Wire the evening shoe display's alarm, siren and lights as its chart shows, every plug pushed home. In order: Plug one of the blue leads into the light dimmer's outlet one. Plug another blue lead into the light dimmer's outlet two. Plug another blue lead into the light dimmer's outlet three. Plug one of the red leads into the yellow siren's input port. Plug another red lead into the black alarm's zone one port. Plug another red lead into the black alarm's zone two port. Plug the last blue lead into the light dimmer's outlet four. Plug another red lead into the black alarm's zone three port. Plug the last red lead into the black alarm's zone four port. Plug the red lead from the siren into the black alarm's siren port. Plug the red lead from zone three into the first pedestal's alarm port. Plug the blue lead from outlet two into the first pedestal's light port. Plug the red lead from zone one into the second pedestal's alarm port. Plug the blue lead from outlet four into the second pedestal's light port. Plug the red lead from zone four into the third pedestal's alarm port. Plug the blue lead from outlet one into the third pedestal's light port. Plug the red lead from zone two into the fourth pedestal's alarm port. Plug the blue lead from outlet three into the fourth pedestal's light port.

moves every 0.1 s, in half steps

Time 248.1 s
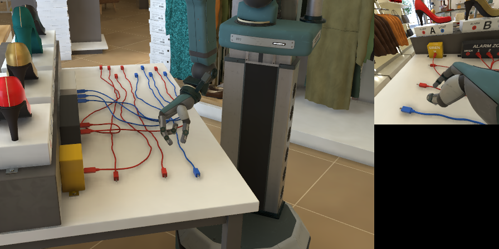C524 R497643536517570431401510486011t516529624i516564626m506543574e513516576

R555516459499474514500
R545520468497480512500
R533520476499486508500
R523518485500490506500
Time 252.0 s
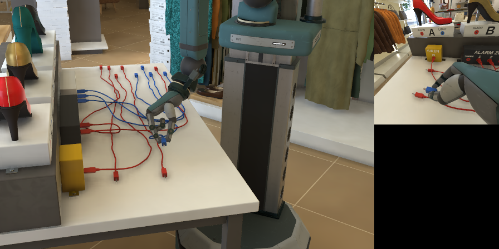C524 R484640536514574434401513493001t515535624i516558626m507544564e512512580

R418492573500528496500t502511497i502488496
R425492582500530496500t502513496i502487495
R433494588500530494500t502515495i502485494
R440498592498530493500t502516495i503484494
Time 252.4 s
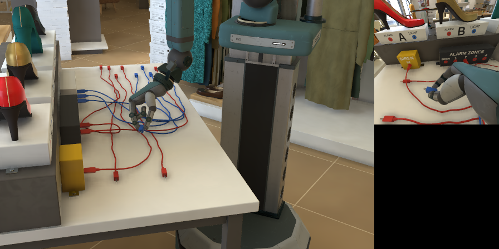C524 R469638553503573432403517515001t515535624i516558625m507545563e503509591

R445500597498530495500t502517494i503483493
R452500601498530495500
R457502604498532493500
R462502603498532493500
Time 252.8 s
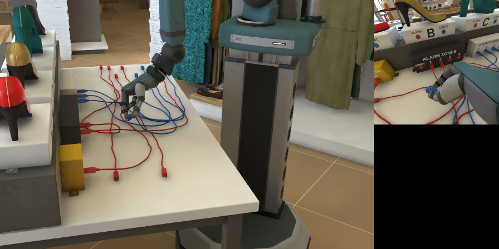C524 R458638574490572431410522537001t515535624i516557625m507545563e496508602

R464504604498532495500
R463504606498532495500
R463504606498532495500
R464502604496532494500
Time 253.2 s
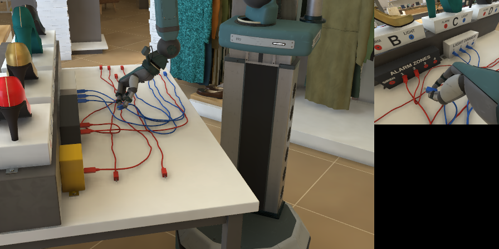C524 R450639596477571433422527556001t515535624i516557625m507545563e491508616

R464502604496532494500
R463502606498532495500
R463504606496532494500
R463504606495532496500
